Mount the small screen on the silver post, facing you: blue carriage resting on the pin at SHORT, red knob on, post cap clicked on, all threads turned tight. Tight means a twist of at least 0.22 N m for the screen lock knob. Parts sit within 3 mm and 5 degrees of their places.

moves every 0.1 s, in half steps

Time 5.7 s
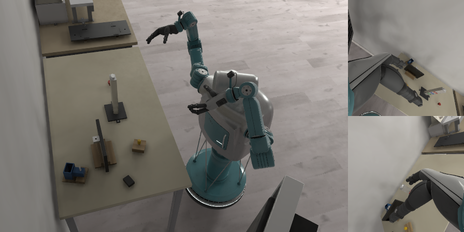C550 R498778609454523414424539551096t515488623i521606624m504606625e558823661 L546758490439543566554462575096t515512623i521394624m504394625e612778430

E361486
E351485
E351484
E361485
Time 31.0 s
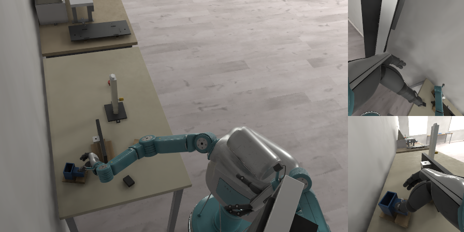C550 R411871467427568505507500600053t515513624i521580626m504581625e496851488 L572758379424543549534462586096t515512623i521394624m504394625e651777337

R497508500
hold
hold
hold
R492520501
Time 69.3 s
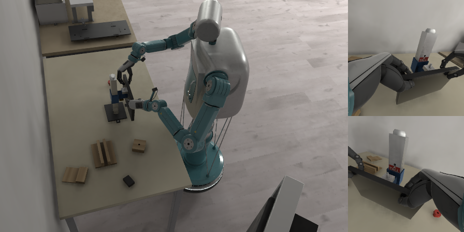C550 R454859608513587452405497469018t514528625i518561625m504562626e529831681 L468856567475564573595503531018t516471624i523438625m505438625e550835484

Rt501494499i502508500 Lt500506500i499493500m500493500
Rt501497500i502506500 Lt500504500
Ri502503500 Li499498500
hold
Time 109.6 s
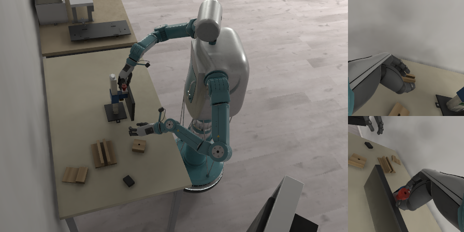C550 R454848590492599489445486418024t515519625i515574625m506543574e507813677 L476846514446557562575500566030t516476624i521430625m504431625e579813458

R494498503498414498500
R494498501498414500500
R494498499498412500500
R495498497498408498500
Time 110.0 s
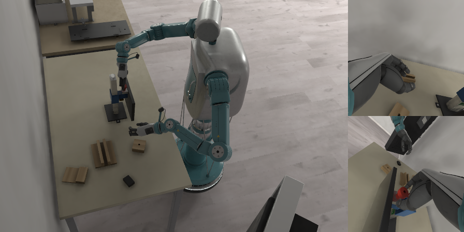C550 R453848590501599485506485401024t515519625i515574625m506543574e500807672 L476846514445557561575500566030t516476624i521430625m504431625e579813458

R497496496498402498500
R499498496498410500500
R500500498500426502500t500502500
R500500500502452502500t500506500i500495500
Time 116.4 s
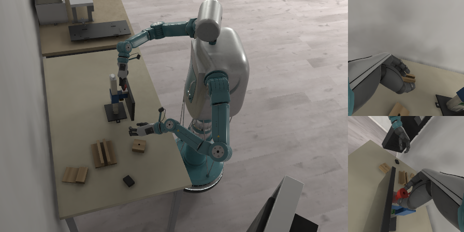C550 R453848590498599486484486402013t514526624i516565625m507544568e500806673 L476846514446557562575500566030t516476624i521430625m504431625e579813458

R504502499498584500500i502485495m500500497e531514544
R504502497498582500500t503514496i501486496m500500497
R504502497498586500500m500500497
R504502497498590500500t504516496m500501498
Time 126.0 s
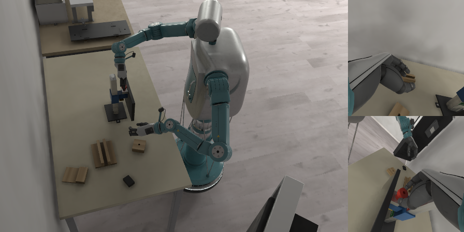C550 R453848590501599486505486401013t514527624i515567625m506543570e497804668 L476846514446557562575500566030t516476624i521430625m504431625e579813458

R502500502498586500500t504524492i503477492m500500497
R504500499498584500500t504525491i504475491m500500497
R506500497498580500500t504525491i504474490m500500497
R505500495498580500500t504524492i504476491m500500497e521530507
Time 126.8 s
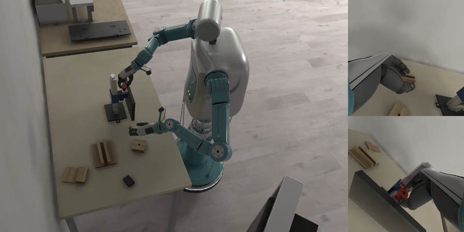C550 R454848590486599495407485467013t514526624i515566625m507544564e505815672 L476846514446557561575500566030t516476624i521430625m504431625e579813458

R499500494500598500500t505518495i503484495m500501499
R499500494500594502500e487528391
R499500494500580502500t505520494
R497500494502558500500t503513497i501490497
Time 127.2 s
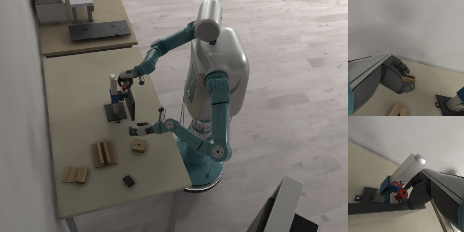C550 R454848590485599503405484528014t513526624i516566625m507545563e503822652 L476846514445557561575500566030t516476624i521430625m504431625e579813458

R497500496502530500500t501502500i500498500
R497500496502512500500t501499500i500501500
Rt501499500i500501500
Rt502499500i500502500
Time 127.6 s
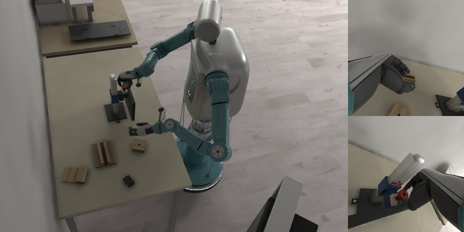C550 R453848589485599505408484536018t512522624i515567625m507545563e503822646 L476846514445557561575500566030t516476624i521430625m504431625e579813458

Rt501499500i500503500
Rt502496500i500505500m500499503
Rm500500506
Rt502498500i500503500m500500506
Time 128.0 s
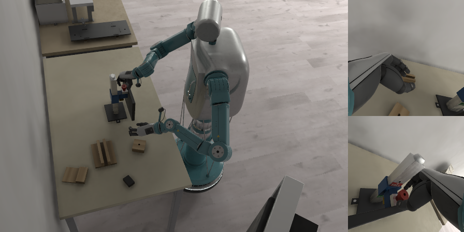C550 R453848589485599506408484536024t514519624i515572625m507544567e503822646 L476846514446557562575500566030t516476624i521430625m504431625e579813458

R500500502500490500500t501500500i500502500m500500506
R500500502500466500500m500499505
R500502502500442500500m500499504e501488573
R501502504500420500500
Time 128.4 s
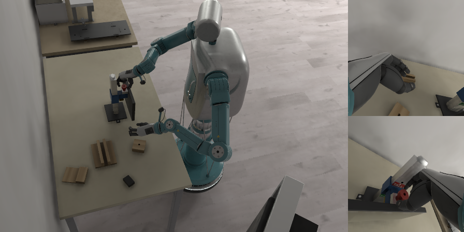C550 R453848589484599501402484507024t515519624i515573625m507543573e503821654 L476846514446557562575500566030t516476624i521430625m504431625e579813458

R501500504500408498500
R501498504500402498500m500500501
R498498502498402498500e505448588
R498500502498402498500
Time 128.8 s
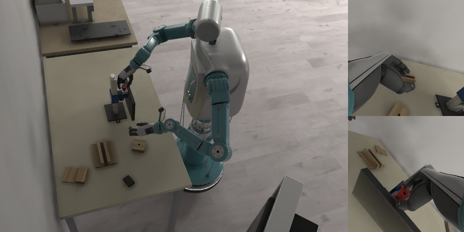C550 R454848590488599492422486440024t515519624i515574625m507543574e505813675 L476846514446557562575500566030t516476624i521430625m504431625e579813458

R498500502498408500500
R496498503498416500500
R494498503498422498500
R492498501498424498500
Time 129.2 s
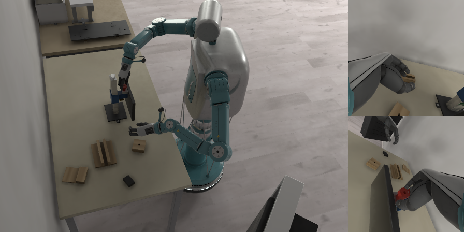C550 R453848590496599486471485405024t515520624i515574625m507543574e502803679 L476846514446557561575500566030t516476624i521430625m504431625e579813458

R494498499500420500500
R498498498500416500500
R500498498498408500500
R500498498498408500500
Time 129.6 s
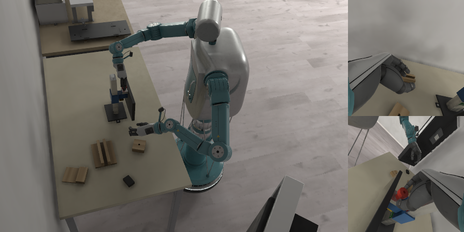C550 R453848590505599485533484407024t515520624i515574625m507543574e495802665 L476846514445557561575500566030t516476624i521430625m504431625e579813458

R499500496500420500500
R500500498500440500500t500504500i500497500
R500500500502470500500t500505500i500496500
hold
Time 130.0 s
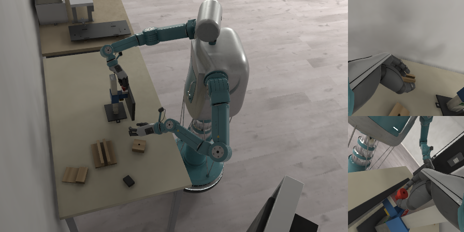C550 R453848589511599488563483424019t515523624i515571625m507543574e490798647 L476846514445557562575500566030t516476624i521430625m504431625e579813458

Rt500504500i500496500
R500500500500502502500t500504500i500501500
hold
R498502502500510500500t500502500i500497500
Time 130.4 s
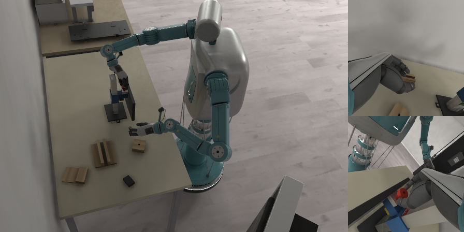C550 R453848590510599488562484423016t515526624i515571625m507543574e490798647 L476846514446557562575500566030t516476624i521430625m504431625e579813458

R500502500500534500500t501513497i501485497m500500498
R500502502502560500500t501517495i502481495m500500497
R503502504500582500500t502516495i502484496m500500497e536520614
R502500502500594500500t503518494i502483495m500500497
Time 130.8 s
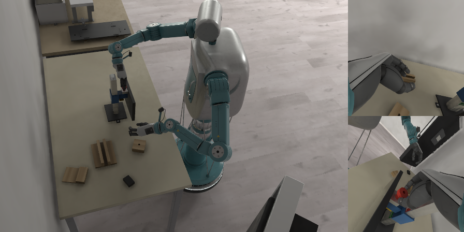C550 R453848590503599486519486403012t514528624i515568625m507543571e494802664 L476846514446557562575500566030t516476624i521430625m504431625e579813458

R504500501498590500500t503520493i502481494m500500497
R504500499498580500500t504523492i503478492m500500497
R506500497498576500500t504525491i504475491m500500497e527508542
R506500497498576498500t504526491m500500497e531540519
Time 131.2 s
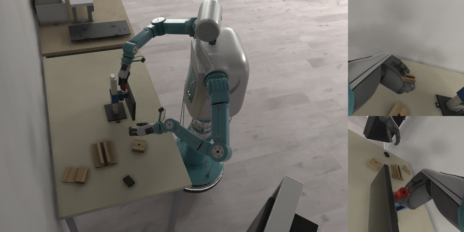C550 R453848590494599487461485409012t514528624i515567625m507543567e502803679 L476846514446557562575500566030t516476624i521430625m504431625e579813458

R504500497498580498500t504525491i504476492m500500497e530556497
R503500495500588500500t505524492i504477492m500500497
R501500494500598502500t505522493i504479493
R501500494498604500500t505521493i503481494m500501498
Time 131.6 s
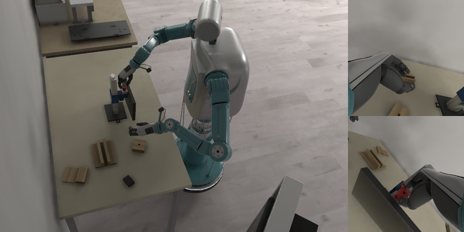C550 R454848590487599493413485453012t513528624i516566625m507543564e506814675 L476846514446557561575500566030t516476624i521430625m504431625e579813458

R499500494498604500500t505520494i503483495
R499500494500592500500t505519494i502484495m500501499
R499500494502574500500t504515496i502488497
R497500494502544500500t502506499i500495499
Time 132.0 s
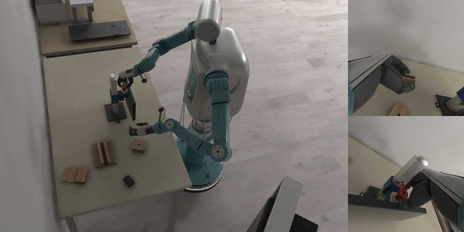C550 R454848590485599501402485511014t512526624i515566625m507545563e505823656 L476846514445557561575500566030t516476624i521430625m504431625e579813458

R497500496502518500500t501500500i500501500
Rt501500500i500501500
Rt502500500i500502500
Rt502500500i500503500
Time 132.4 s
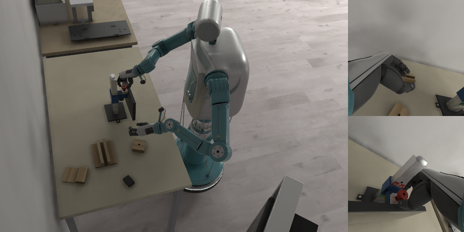C550 R453848589484599502402484514018t511523624i515568625m507545563e505824653 L476846514445557562575500566030t516476624i521430625m504431625e579813458

Rt503496499i500505500m500499502
Rt504496499m500499505
Rt505497500i500503501m500500506
R500502502500498500500t502499501m500500506
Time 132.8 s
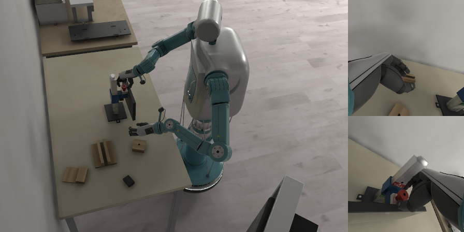C550 R453848589484599502402484514024t515519624i515573625m507544568e505824653 L476846514446557562575500566030t516476624i521430625m504431625e579813458

R500500502500478500500m499500506e499492531
R500502502500452500500t500501500i500501500
R501502504502426500500m500500503
R501500504500410500500
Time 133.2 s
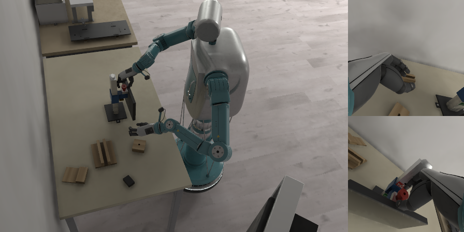C550 R454848589485599497405484474024t516520624i515574626m506543573e506821664 L476846514446557562575500566030t516476624i521430625m504431625e579813458

R500500502500402498500m500500501e502448589
R498500502500400498500
R496498503498408498500
R496498503498416498500
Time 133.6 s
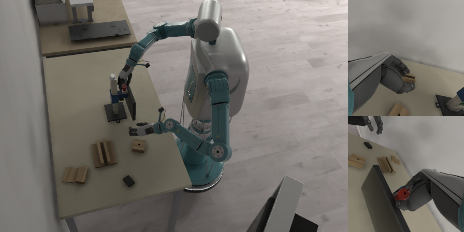C550 R454848590492599488444486418024t516520624i515574626m506543574e505810679 L476846514446557562575500566030t516476624i521430625m504431625e579813458

R496498503498420500500
R494498501498422500500
R496498499498422500500
R498498498498426500500
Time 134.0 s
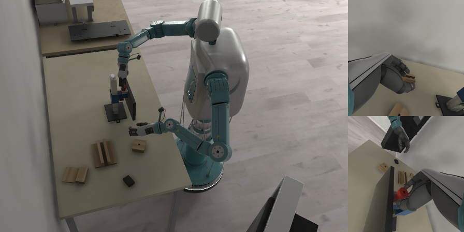C550 R453848590500599485498485401024t516520624i515574626m506543574e500804675 L476846514446557561575500566030t516476624i521430625m504431625e579813458

R500498498498436500500t500502500i500497500
R500498498500460500500t500504500i500494500
R500500500
Rt500504500i500494500
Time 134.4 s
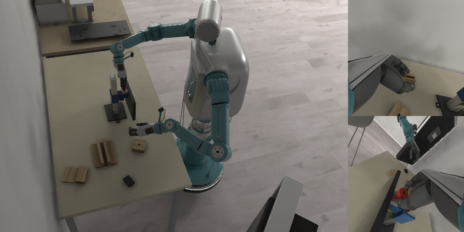C550 R453848590503599484521484404018t516523624i515570626m506543574e496804666 L476846514446557562575500566030t516476624i521430625m504431625e579813458

R500500500500502500500t500503500i500499499
R500500500500504500500t499503500i500499499
Rt499503500
R500500502500502500500t500504500i500501500
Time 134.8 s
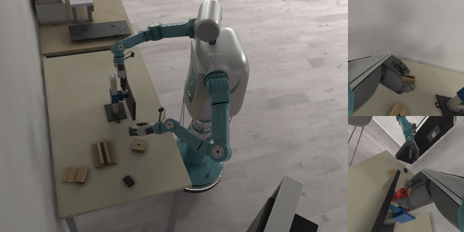C550 R453848590503599484520484403016t515526624i515570625m506543574e496804667 L476846514446557562575500566030t516476624i521430625m504431625e579813458

R500500500500504500500t501509498i501490498m500500499
R500500500500520500500t502520493i503477493m500500497
R500500500500540500500t503531488i505467487
R502500502500558500500i505470487m500500497
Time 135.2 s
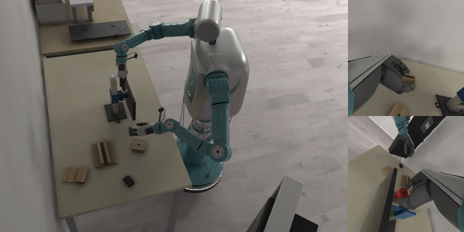C550 R453848590500599485499485401012t515528624i515567625m506543571e498805671 L476846514446557562575500566030t516476624i521430625m504431625e579813458

R502500500500570500500t504531488i505469487m500500497
R502500500500576500500m500500497
R504500497500576498500t504532487m500500497
R504500497498566498500
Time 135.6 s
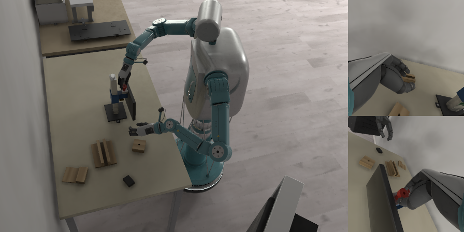C550 R454848590492599488448485416012t515527624i515566624m506544568e503805680 L476846514446557562575500566030t516476624i521430625m504431625e579813458

R502500498498554500500i505471488m500500497
R500498498498532500500
R500498498498512500500i504470488m500500497
hold
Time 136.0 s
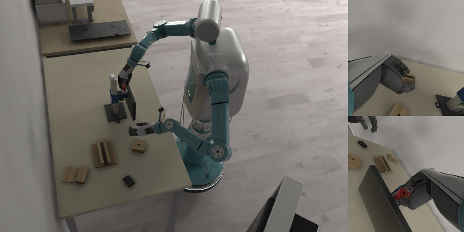C550 R454848590489599488433484428012t513528624i518566625m506544564e505808680 L476846514446557562575500566030t516476624i521430625m504431625e579813458

hold
Rt507531487m500501499
hold
R500500498500504500500
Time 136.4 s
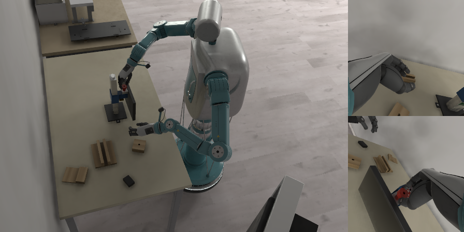C550 R454848590490599488433484428012t514528624i517566625m506544563e505808679 L476846514446557561575500566030t516476624i521430625m504431625e579813458

R500500498502518500500
R500500498502536500500
R500500498500546500500t508532487
R500498498498546500500
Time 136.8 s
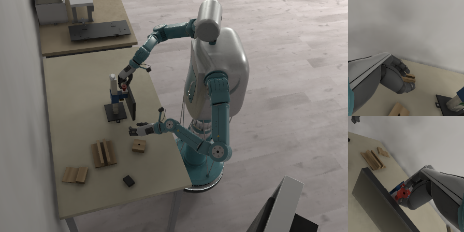C550 R454848590487599492417485447013t513527624i518566625m506545563e505812676 L476846514446557561575500566030t516476624i521430625m504431625e579813458

R500498498498532500500
hold
Rt510532487
hold
hold
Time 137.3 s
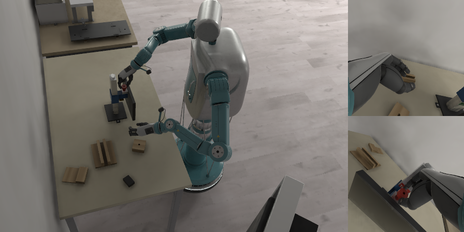C550 R454848590486599492412484455013t513527624i518566625m506545563e505814673 L476846514446557562575500566030t516476624i521430625m504431625e579813458

R500500498500520500500
R500500498500540500500t511532487
R501500496500548500500 L500500498
R501500494500544500500
